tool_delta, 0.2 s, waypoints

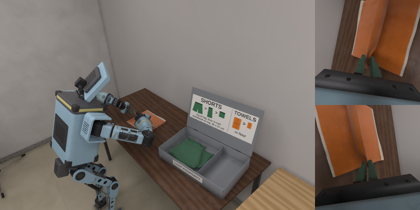R -183 1173 1595, 27 70 66, 55 -68 49, 7. L -344 1177 1779, 68 70 21, -55 67 -49, 15. Base. Camera 1267, -5 53 85, 100 9 0

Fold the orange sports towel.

R498475506499500499501 L497524506502500501493 B500500500
